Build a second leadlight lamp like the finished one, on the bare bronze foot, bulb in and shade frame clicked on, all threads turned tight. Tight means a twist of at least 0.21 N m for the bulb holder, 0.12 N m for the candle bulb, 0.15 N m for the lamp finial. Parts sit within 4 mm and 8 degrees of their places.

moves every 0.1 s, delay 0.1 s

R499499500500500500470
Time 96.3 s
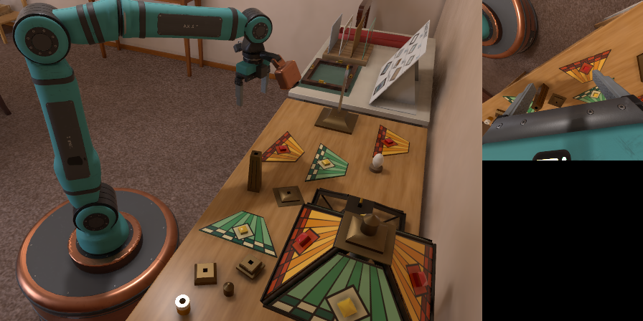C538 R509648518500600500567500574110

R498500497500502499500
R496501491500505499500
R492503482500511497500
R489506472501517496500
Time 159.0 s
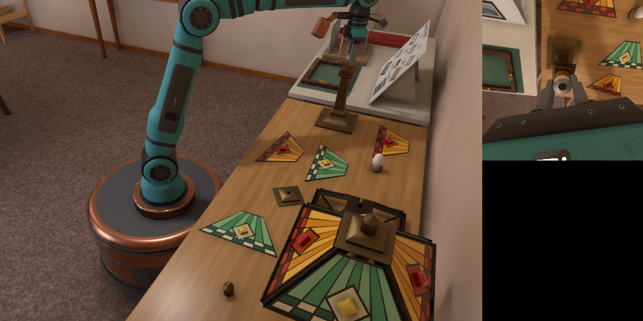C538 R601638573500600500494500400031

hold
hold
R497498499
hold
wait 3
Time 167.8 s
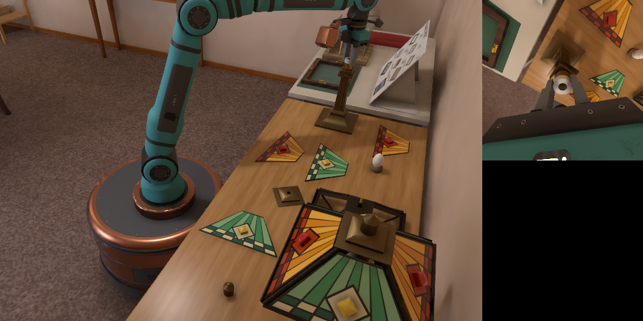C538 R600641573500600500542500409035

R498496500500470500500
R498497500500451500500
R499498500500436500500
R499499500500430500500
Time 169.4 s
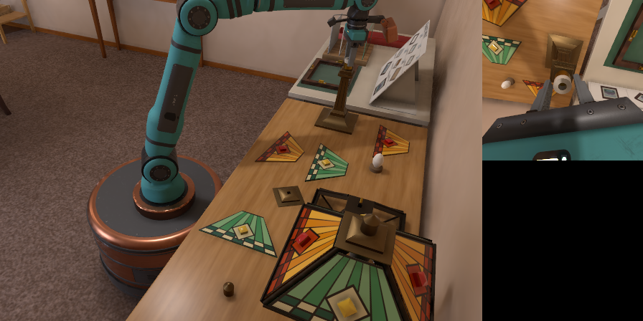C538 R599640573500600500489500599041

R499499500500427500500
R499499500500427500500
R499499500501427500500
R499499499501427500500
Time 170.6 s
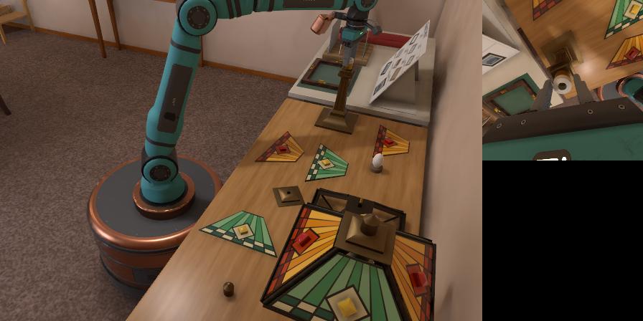C538 R599640573500600500448501415041

R499498500500450500500
hold
R498498500500490500500
R498499500499498500480
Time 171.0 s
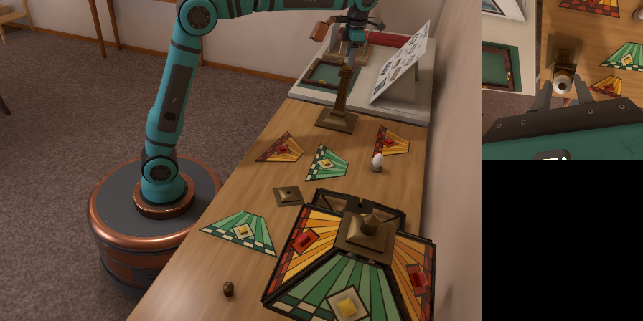C538 R600640573500600501499501400041

hold
hold
hold
R498499500500504500500
R498499500500522500500
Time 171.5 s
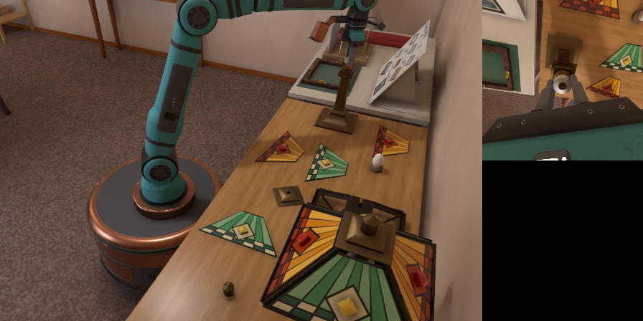C538 R599640573500600500499500400031

R499499500500542500500
R499499500500559500500
R499499500500566500500
R498499500500568500500
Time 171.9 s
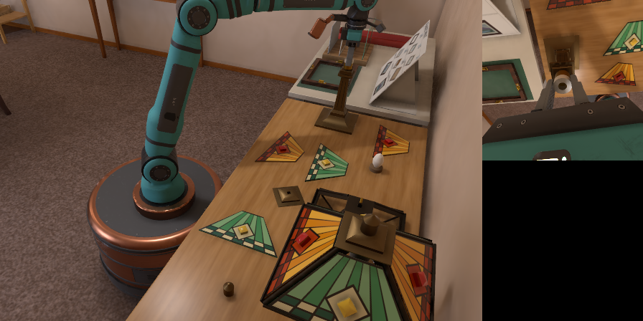C538 R599640573500600500464500407031

R498499500500568500500
R498499500500569500500
R498499500500569500500
R498499500500569500500
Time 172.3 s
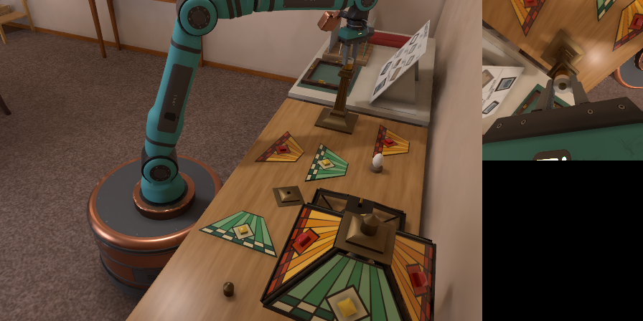C538 R599640573500600500413500450031

R498499500500569500500
R498499500500569500500
R498499500501569500500
R498499500501568500500
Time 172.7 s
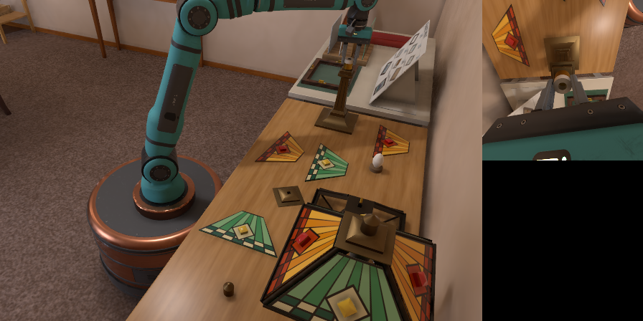C538 R600640573500600500406500535031

R498499500500568500500
R498499500500568500500
R498499500500569500500
R498499500500569500500
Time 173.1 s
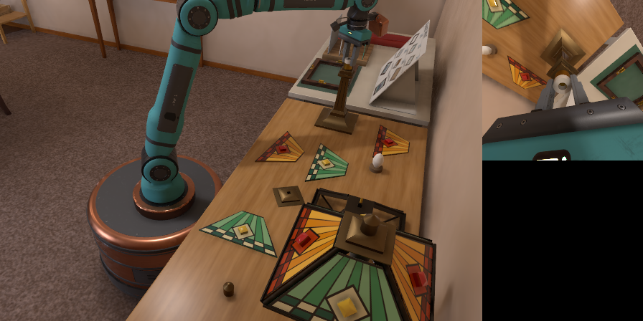C538 R600641573500600500457500590031

R498499500500569500500
R498499500500569500500
R498499500500569500500
R498499500500569500500
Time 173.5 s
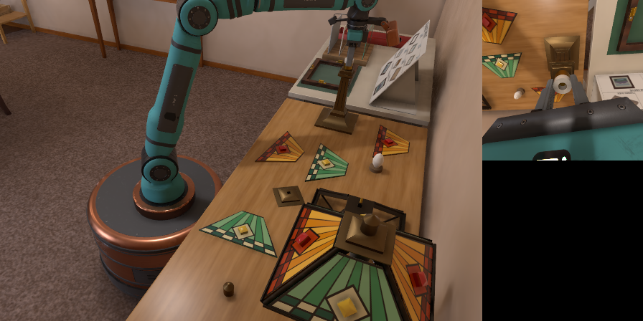C538 R600641573500600500533500594031

R498499500500569500500
R498499500500569500500
R498499500500568500500
R498499500500568500500
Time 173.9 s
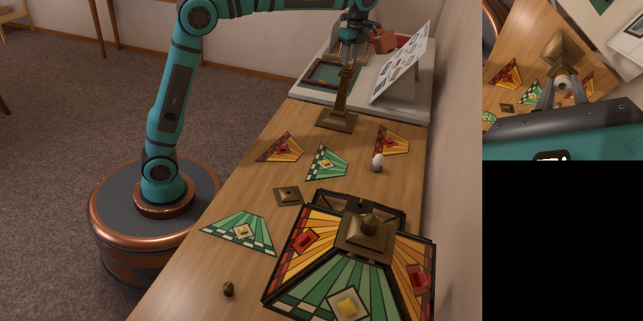C538 R600641573500600500590500543031

R498499500500568500500
R498499500500569500500
R498499500500569500500
R498499500500569500500
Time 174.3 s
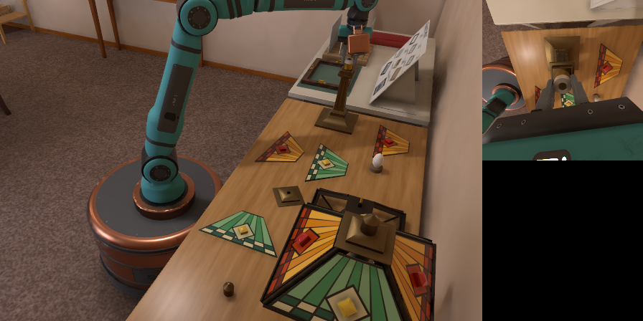C538 R599641573500600500595500468031

R498499500500565500500
R498499500500547500500
R498499500500526500500
hold
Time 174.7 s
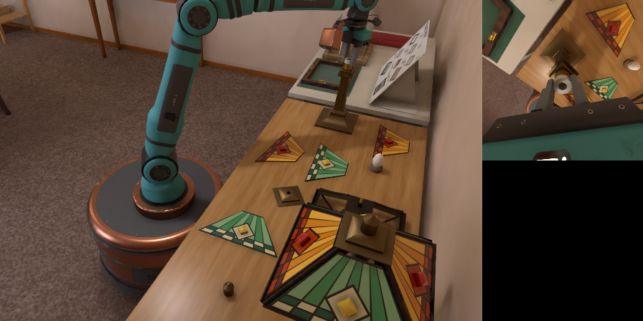C538 R599641573500600500550500413031

hold
hold
hold
R499499500500497500510
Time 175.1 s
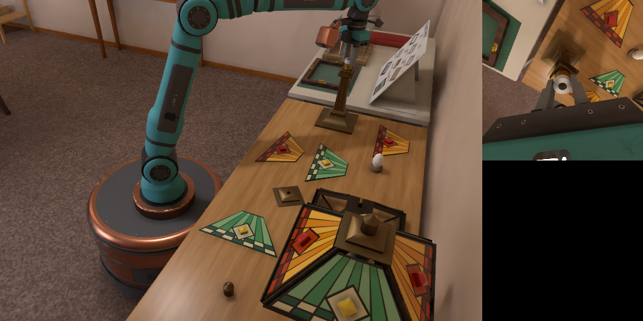C538 R599641573500600500542500409031

R499499500500490500500
R499499500500471500500
R499498500500451500500
R499498500500436499500
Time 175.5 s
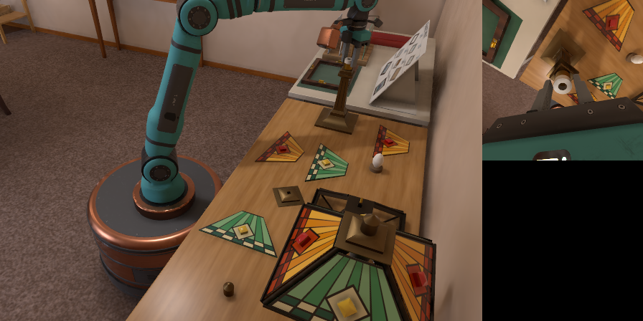C538 R599641573499600500551501414041

R498498500500429499500
R498498500500427499500
R498498500500427500500
R499499500500427500500
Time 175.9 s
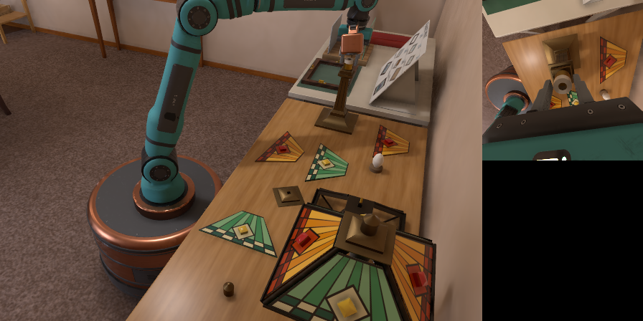C538 R599641573500600501596500472041

R499499500500427499500
R499499500500427499500
R498498500500427499500
R498498500500427499500
